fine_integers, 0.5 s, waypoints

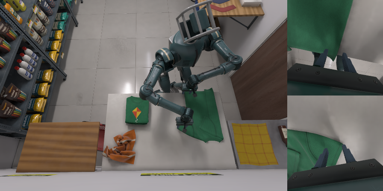R 516 -325 39, 15 -8 -98, -46 -89 0, 45. L 303 -136 39, 0 1 -100, -46 -89 -1, 45. Base. Camera 605 -670 1182, -36 17 -92, 47 88 -2
51572,-32528,3855,29954,-7374,2595,4476,30298,-13561,3907,-30473,7360,-36,4507,0,0,0

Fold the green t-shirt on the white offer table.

51893,-32390,1673,29947,-7375,2596,4476,30270,-13681,1602,-30478,7365,-38,4507,2,2,0
